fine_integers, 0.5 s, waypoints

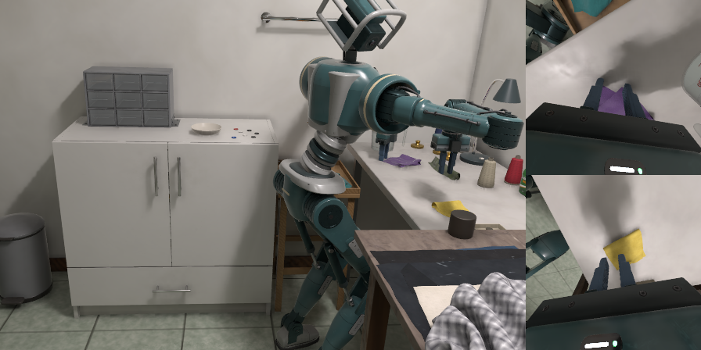R 303 -221 891, 0 -1 -100, 95 -30 0, 19. L 405 260 773, 1 0 -100, 82 57 0, 35. Base. Camera -842 -1400 1416, 36 87 -35, 93 -37 4
30321,-22074,89072,25299,18520,-7,1873,40515,26011,77338,14576,27747,14,3501,0,0,0

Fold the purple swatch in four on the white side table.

30422,-22145,89172,25260,18456,-53,1873,40456,26039,77221,14548,27800,-19,2621,-47,-10,-1
